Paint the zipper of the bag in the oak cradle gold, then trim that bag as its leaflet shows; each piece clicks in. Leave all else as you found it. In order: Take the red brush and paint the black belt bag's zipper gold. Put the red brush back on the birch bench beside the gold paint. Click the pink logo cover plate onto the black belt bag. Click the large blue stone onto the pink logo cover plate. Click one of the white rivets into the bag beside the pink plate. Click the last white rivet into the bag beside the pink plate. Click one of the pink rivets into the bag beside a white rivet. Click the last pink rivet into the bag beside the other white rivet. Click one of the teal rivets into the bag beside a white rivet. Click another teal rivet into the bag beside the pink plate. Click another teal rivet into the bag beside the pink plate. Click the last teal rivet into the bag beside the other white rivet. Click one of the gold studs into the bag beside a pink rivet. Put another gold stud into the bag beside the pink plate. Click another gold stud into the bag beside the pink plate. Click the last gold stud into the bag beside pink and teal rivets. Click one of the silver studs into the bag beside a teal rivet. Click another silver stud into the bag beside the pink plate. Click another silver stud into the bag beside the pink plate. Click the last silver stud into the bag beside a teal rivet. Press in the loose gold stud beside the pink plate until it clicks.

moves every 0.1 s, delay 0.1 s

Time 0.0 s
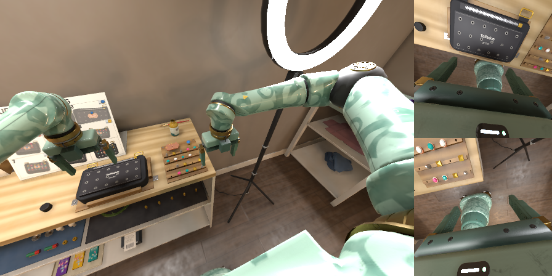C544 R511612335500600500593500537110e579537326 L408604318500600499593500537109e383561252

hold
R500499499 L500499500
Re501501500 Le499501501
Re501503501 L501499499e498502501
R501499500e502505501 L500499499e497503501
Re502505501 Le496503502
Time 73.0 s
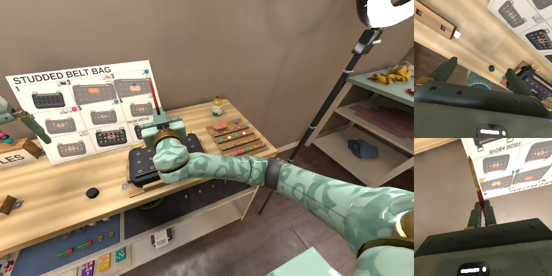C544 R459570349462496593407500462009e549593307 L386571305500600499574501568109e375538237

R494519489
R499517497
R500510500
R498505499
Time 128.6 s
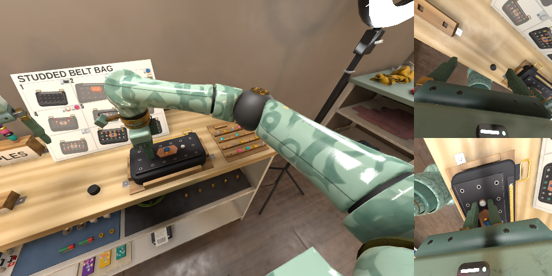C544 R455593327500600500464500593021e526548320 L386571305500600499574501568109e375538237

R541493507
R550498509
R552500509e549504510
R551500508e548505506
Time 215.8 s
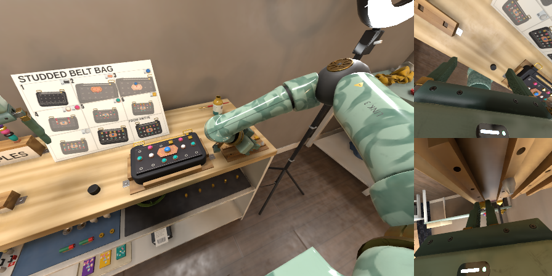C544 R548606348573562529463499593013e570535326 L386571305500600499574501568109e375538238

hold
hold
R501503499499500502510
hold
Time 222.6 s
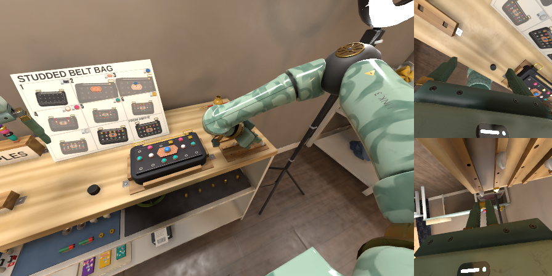C544 R547596347574560529463500593013e569528325 L386571305500600499574501568109e375538237

R480484498498507510500
R477490498498509514500
R475493498498510515500
R474494498497510516500
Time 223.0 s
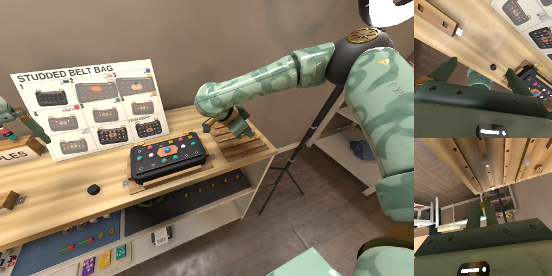C544 R536589347564575518477497597013e567523324 L386571305500600499574501568109e375537237

R473494499497509516500
R473494499498510516500
R472494498498510516500
R471494497498510516500e501505501
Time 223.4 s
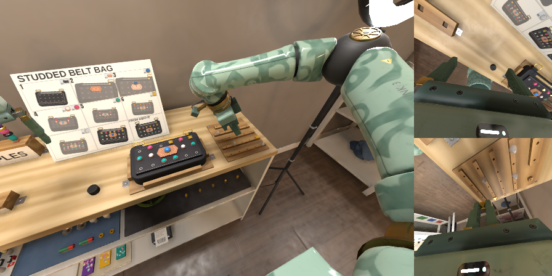C544 R526587346548587508491496599013e567523324 L386571305500600499574501568109e375537237

R472495497498509516500e500508502
R472496497498510515500
R472496497499513511500
R472497497501515507500
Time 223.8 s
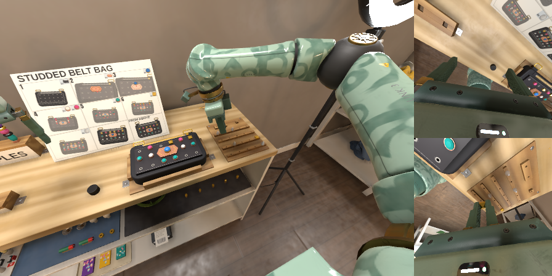C544 R513585345528596499507499600013e566525324 L386571305500600499574501568109e375537237

R471498497502516505500
R471499496503517505500
R472499495503518504500
R472500495503518504500
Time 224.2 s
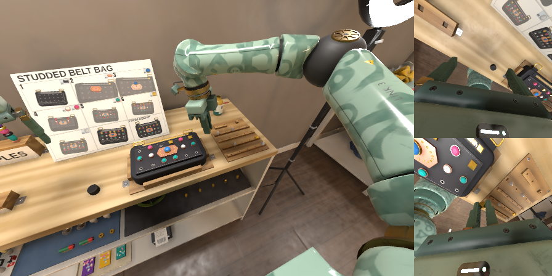C544 R499584344520598496535497594013e556523324 L386571305500600499574501568109e375537237

R471500495503518504500
R472500496503518504500
R472500496502517504500
R472500496502517504500
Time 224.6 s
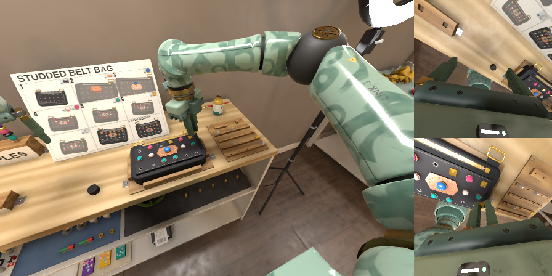C544 R486585342513599495560496580013e547522323 L386571305500600499574501568109e375537237

R471500495503518504500
R471500495503518504500
R472500496503517504500
R472500496503517504500
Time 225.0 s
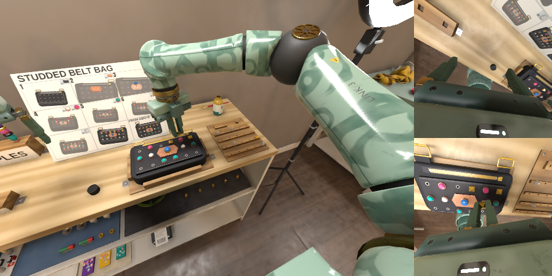C544 R473585340507600496579497561013e538522321 L386571305500600499574501568109e375537237

R472501496503518504500
R474502496503517504500
R479505497502513503500
R486508498501509502500
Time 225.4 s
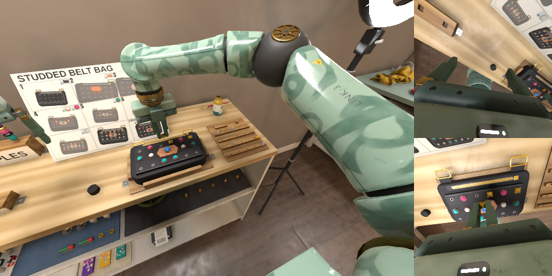C544 R463586339502600499591499541013e531522319 L386571305500600499574501568109e375537237

R493508499
R498507499
R500506499
R501505499
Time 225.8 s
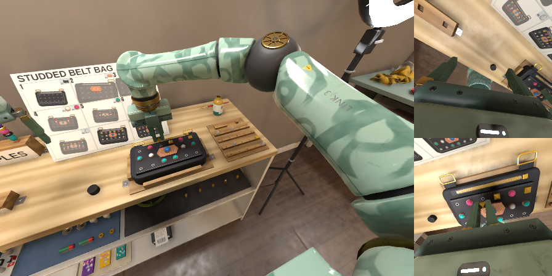C544 R460590339500600500593500536013e528524319 L386571305500600499574501568109e375537237

hold
R501500500
hold
hold
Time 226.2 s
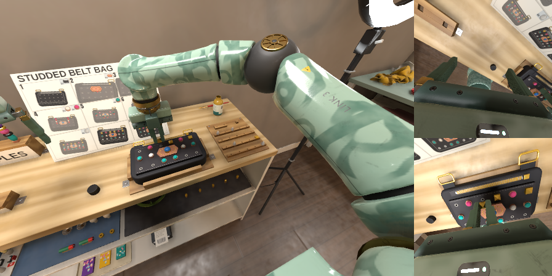C544 R460591339500600500593500536013e528525319 L386571305500600499574501568109e375537237

hold
hold
hold
R500504500
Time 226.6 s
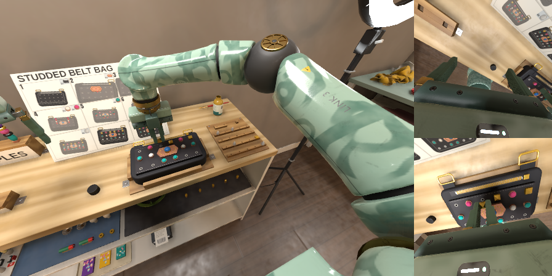C544 R460591339500600500593500536013e528525319 L386571305500600499574501568109e375537237

R499509500
R499510500
R500508499
R501506499
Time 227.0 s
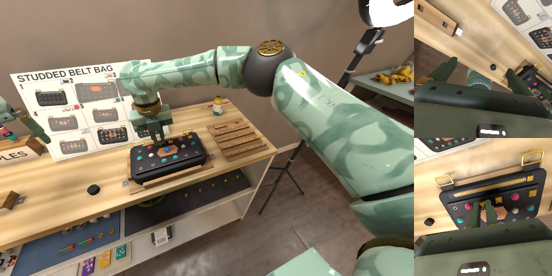C544 R460594339500600500593500536013e528526319 L386571305500600499574501568109e375537237

R501505500
hold
R500500499
hold
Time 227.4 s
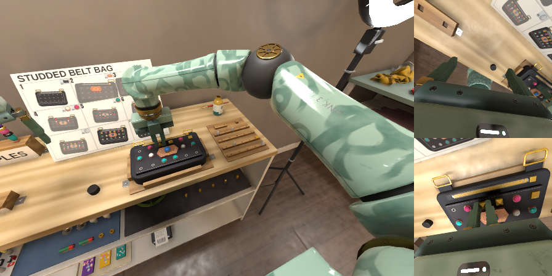C544 R460596339500600500593500536013e528528319 L386571305500600499574501568109e375537237

hold
R500503499
R500507499
R500508500
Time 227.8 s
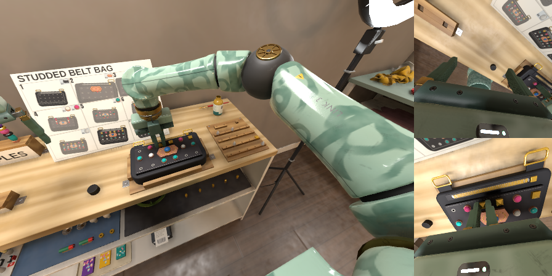C544 R460597339500600500593500536013e527528319 L386571305500600499574501568109e375538237

R501509500
hold
R500507500
R500502500
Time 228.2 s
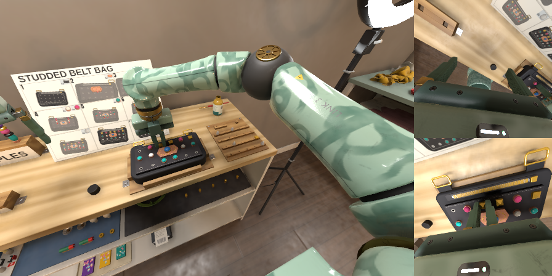C544 R459597339500600500593500536013e527529320 L386571305500600499574501568109e375538238

R500498500
R500497500
hold
hold
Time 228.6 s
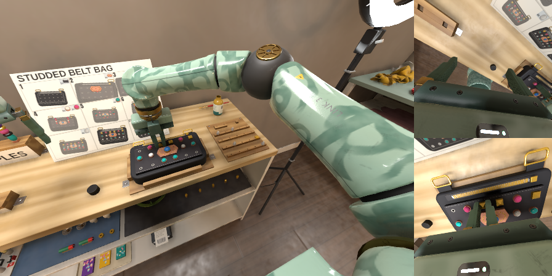C544 R460597339500600500593500536013e528528319 L386571305500600499574501568109e375537237

hold
R501499499
R501500499501500500510
R500500500500500500506
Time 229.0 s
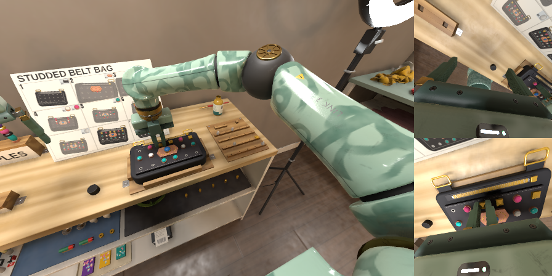C544 R460597339500600500593500536013e528528319 L386571305500600499574501568109e375537237

hold
hold
hold
hold
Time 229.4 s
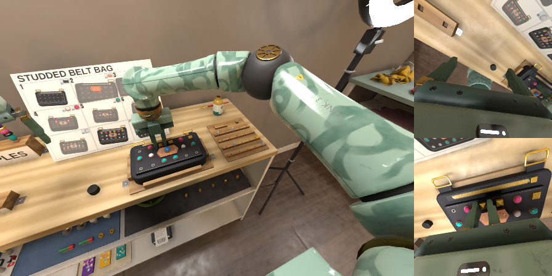C544 R460597339500600500593500536019e528528319 L386571305500600499574501568109e375537237

R503486499
R509474501500500500504
R527480505
R544493509
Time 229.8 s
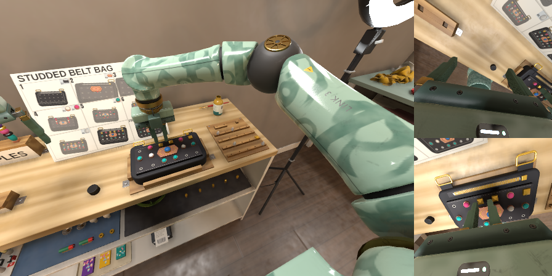C544 R465590340500600500593500536023e534524321 L386571305500600499574500568109e375538237

R551498512
R552500512
R552500511e547496503
R553500511
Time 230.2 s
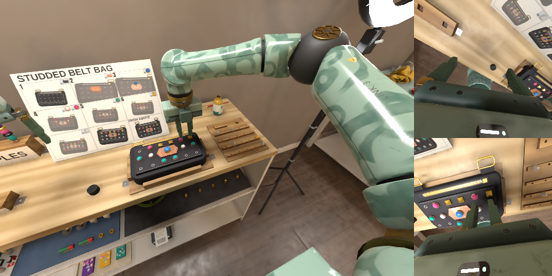C544 R484590344500600500593500536023e550522324 L386571305500600499574501568109e375537237

R554500511
R553500511
R553500512500500499500
R553500512
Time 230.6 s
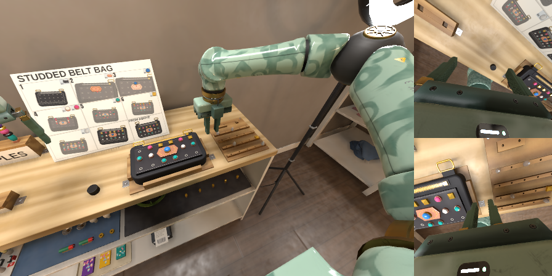C544 R510590350500600500593500536023e576523322 L386571305500600499574501568109e375538237

R553500511
R553500511
R553500512
R552501512
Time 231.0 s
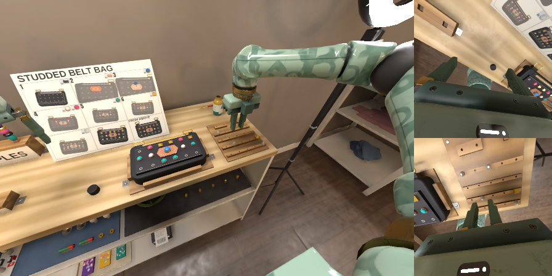C544 R531590354500600500593500536023e589525318 L386571305500600499574501568109e375538237

R549507510
R543515509
R529522506501500499500
R513524503e506509497
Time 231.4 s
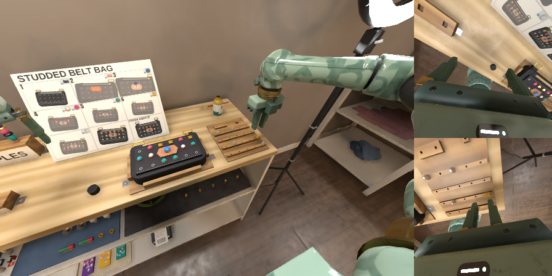C544 R551595359500600499593500536023e602530311 L386571305500600499574501568109e375538237

R503518501e501505500
R500510500500500500500e499502501
R500504499
hold
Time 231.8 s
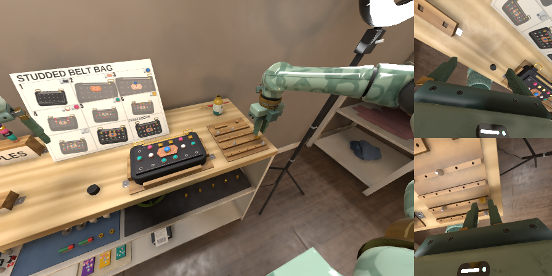C544 R552602359500600500593500536023e604533311 L386571305500600499574501568109e375537237

hold
hold
R500506500
R499512500
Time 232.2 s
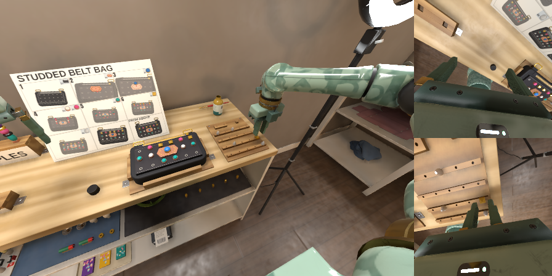C544 R552602359500600500593500536023e604533311 L386571305500600499574501568109e375537237

R499513499
R500510499
hold
R501501500
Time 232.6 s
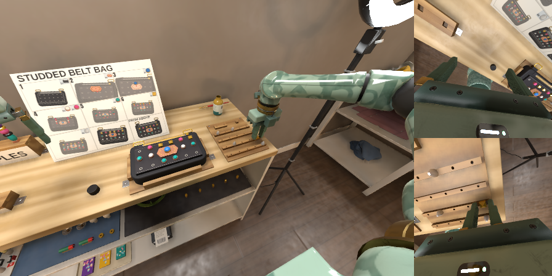C544 R552607359500600500593500536023e603535311 L386571305500600499574501568109e375537237

hold
R500500499500500500484
hold
hold
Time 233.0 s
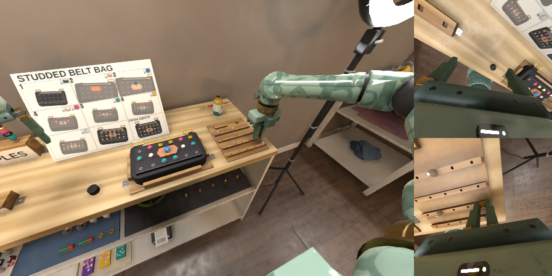C544 R552607359500600500593500536013e603535311 L386571305500600499574501568109e375537237

R500499500
hold
hold
hold
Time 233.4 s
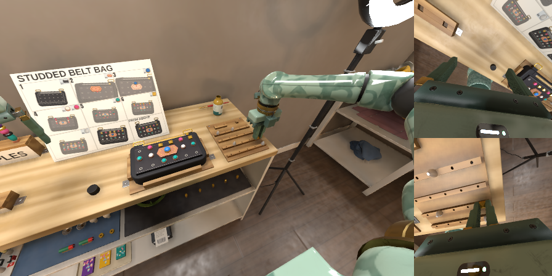C544 R552607359500600500593500536013e603535311 L386571305500600499574501568109e375537237

R500494499
R500487499
R501478499
R499470499
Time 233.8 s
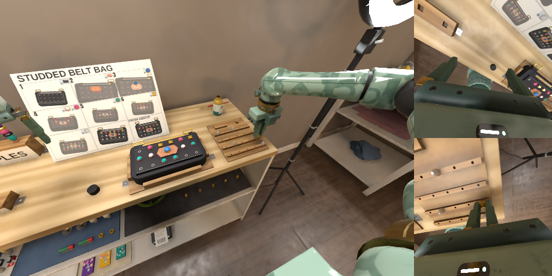C544 R552604359500600500593500536013e603534311 L386571305500600499574501568109e375537237

R491463497
R480460495
R467470491
R457484488e475483513
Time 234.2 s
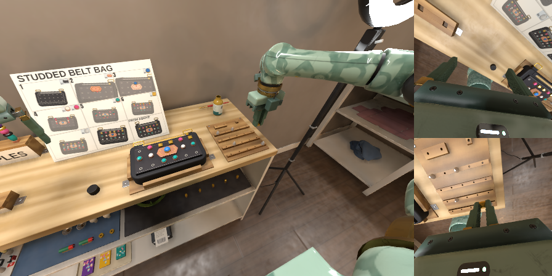C544 R546588358500600500593500536013e602529311 L386571305500600499574501568109e375537237

R451494487e469485515
R450498487
R451500487
R450500487
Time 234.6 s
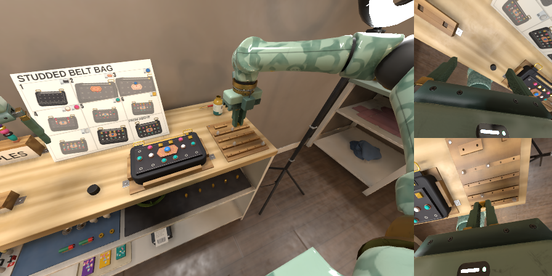C544 R522585352501600500593499536013e585522319 L386571305500600499574501568109e375537237

R450500487
R450500487
R451499487
R451499487
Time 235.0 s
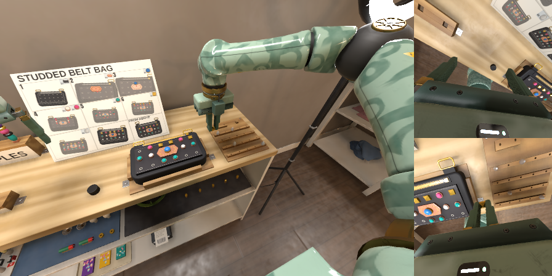C544 R500585346501600500593499536013e567519323 L386571305500600499574501568109e375537237

R450500487
R450500487
R450499487
R451499487
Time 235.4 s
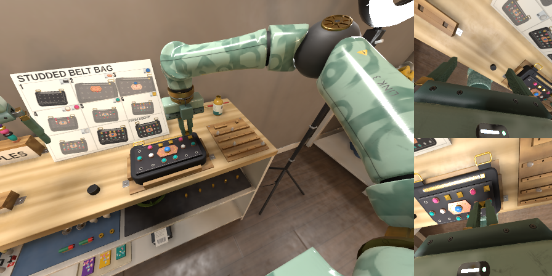C544 R478585341501600500593499536013e546519322 L386571305500600499574501568109e375537237

R451500487
R451500487
R450499487
R452500488
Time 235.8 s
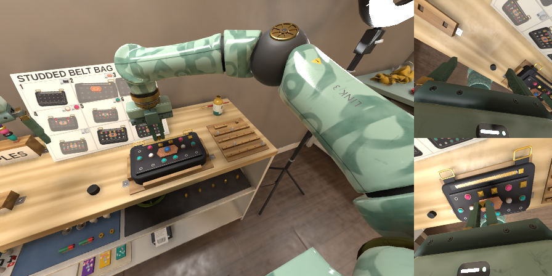C544 R456585335501600500593499536013e525522317 L386571305500600499574501568109e375537237

R461504490
R473509493
R486509497500500501500
R496507500
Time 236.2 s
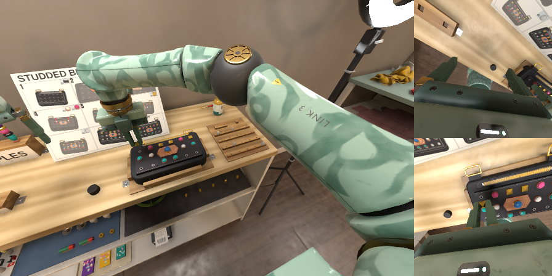C544 R443588332501600500593500536013e513526311 L386571305500600499574501568109e375537237

R501505501
R501505501e502507502
hold
R501500500
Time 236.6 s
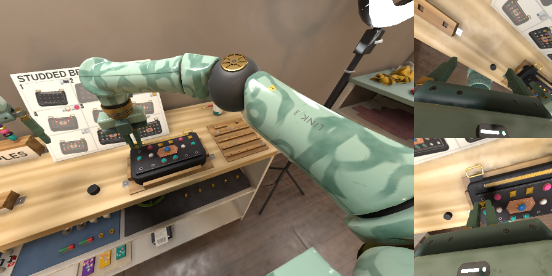C544 R443591332500600500593500536013e512530311 L386571305500600499574501568109e375538237

hold
hold
R501504500
R501509500
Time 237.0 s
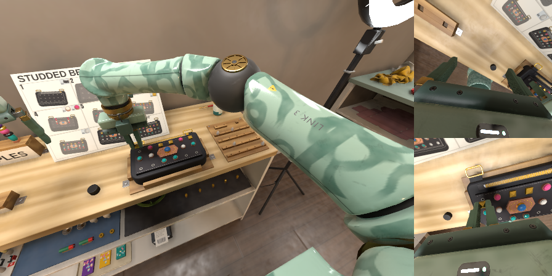C544 R443591332500600500593500536013e512530311 L386571305500600499574501568109e375538237

R501510499
R500508499
R500506500
R500504500
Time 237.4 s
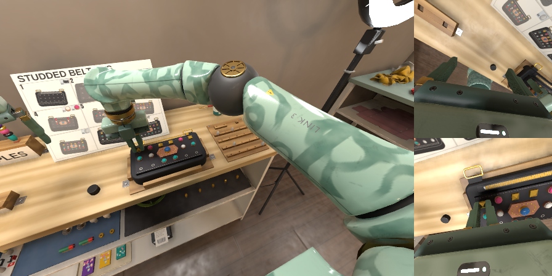C544 R443595332500600500593500536013e512532311 L386571305500600499574501568109e375538237

R501502500
hold
hold
hold
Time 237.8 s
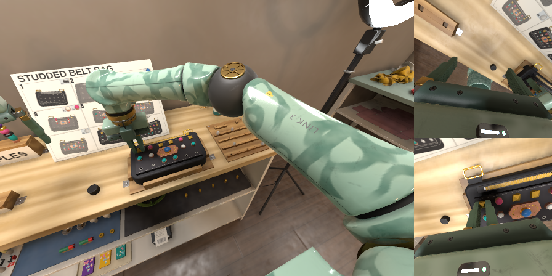C544 R443596332500600500593500536013e512533311 L386571305500600499574501568109e375538237

hold
R501504500
R501508500
R501508500
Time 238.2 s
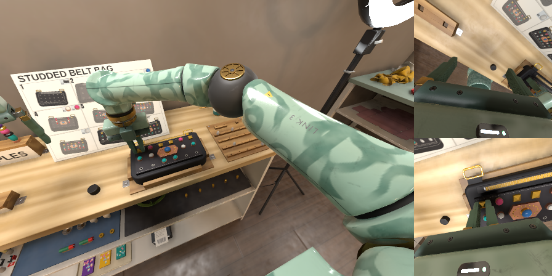C544 R443597333500600500593500536013e512533312 L386571305500600499574501568109e375538238

R501510500
R501509500
R501507500
R501502500
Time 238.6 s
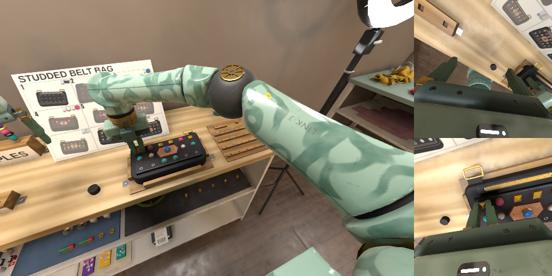C544 R443597333500600500593500536013e511534312 L386571305500600499574501568109e375538238

R501498500
R501497500
hold
hold
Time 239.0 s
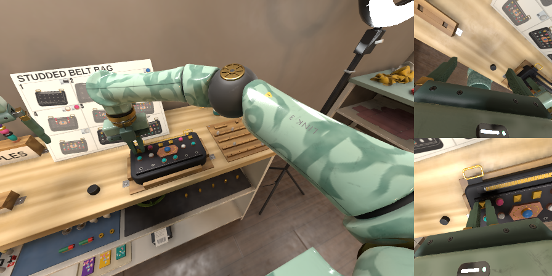C544 R443597332500600500593500536013e512533311 L386571305500600499574501568109e375538237

hold
R501499500
R501501500500500500510
R501501500500500500506
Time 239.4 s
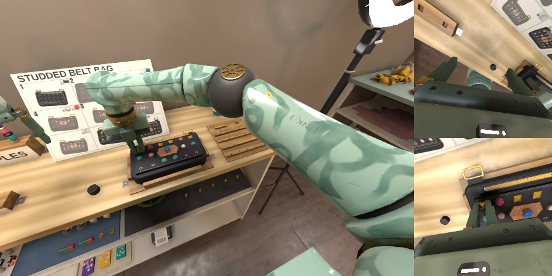C544 R443597332500600500593500536023e512534312 L386571305500600499574501568109e375538237

hold
hold
hold
hold
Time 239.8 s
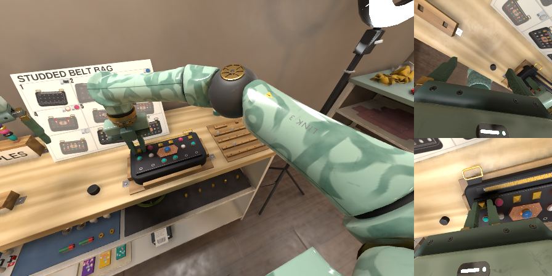C544 R443597332500600500593500536019e512534312 L386571305500600499574501568109e375538237

R502486500
R506475502500500500503
R521480509
R537491516
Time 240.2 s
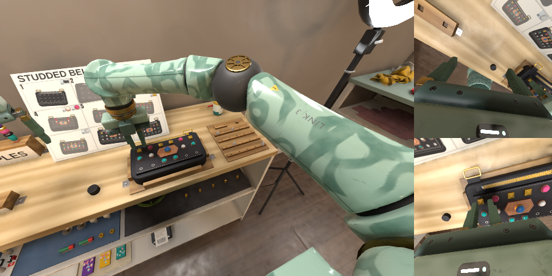C544 R447590334500600500593500536022e517529314 L386571305500600499574500568109e375538238

R545498521e541490520
R546500522
R546500521500500499500
R545500521
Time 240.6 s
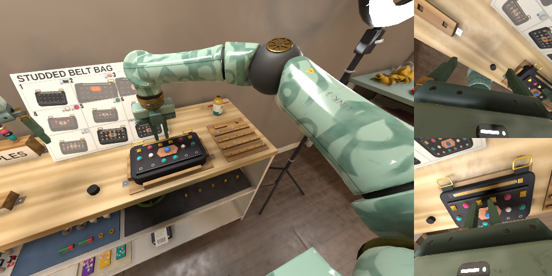C544 R464589342499600500593501536022e531526320 L386571305500600499574501568109e375537237

R546500521
R546500521
R545500521
R545500521
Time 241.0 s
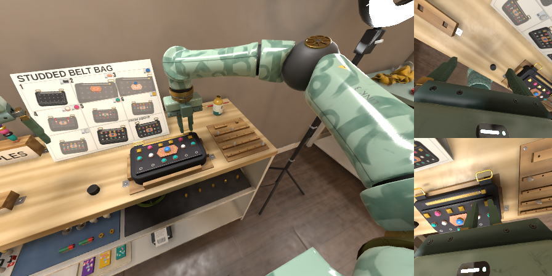C544 R484590352500600500593500536022e549526324 L386571305500600499574501568109e375537237

R545500521
R545502521
R542508520
R536516517
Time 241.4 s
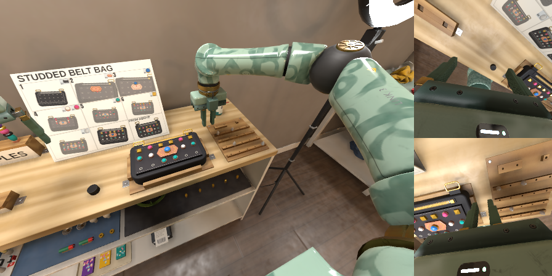C544 R504591361500600500593500536022e564528325 L386571305500600499574501568109e375537237

R523521510501500500500
R510522504
R503517501
R500510500
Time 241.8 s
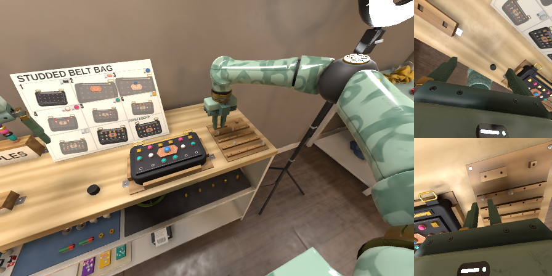C544 R512600365500600500593500536022e571533325 L386571305500600499574501568109e375537237

R500504499
hold
R500499500
hold
